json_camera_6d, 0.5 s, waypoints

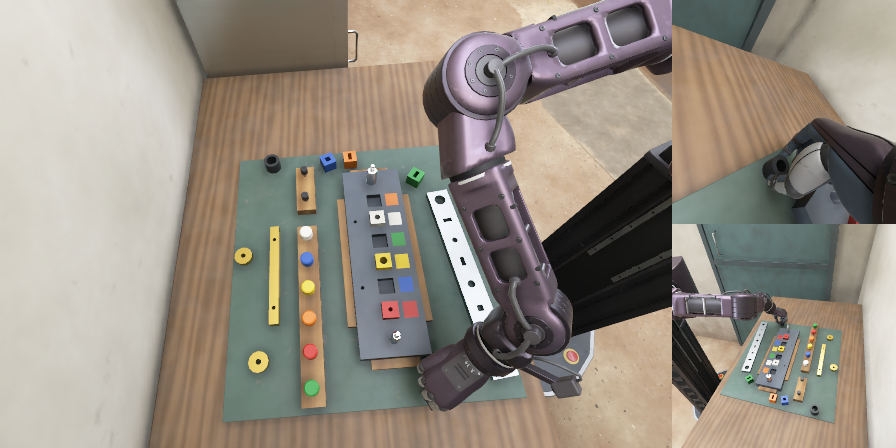R 155 244 512, 4 47 88, -83 51 -23, 11, tips 13 22 105, 13 56 106, 6 36 62, -9 34 55, -18 33 50. Base. Camera 599, -3 -46 -89
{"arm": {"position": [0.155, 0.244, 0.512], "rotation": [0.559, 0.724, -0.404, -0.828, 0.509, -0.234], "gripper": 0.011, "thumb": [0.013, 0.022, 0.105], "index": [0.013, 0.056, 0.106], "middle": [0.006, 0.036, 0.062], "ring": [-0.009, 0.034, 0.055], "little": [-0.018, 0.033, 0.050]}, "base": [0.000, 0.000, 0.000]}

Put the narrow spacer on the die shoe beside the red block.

{"arm": {"position": [0.155, 0.241, 0.507], "rotation": [0.559, 0.724, -0.404, -0.828, 0.509, -0.234], "gripper": 0.000, "thumb": [0.014, 0.036, 0.101], "index": [0.014, 0.044, 0.102], "middle": [0.006, 0.036, 0.058], "ring": [-0.009, 0.034, 0.052], "little": [-0.017, 0.033, 0.046]}, "base": [0.000, 0.000, 0.000]}
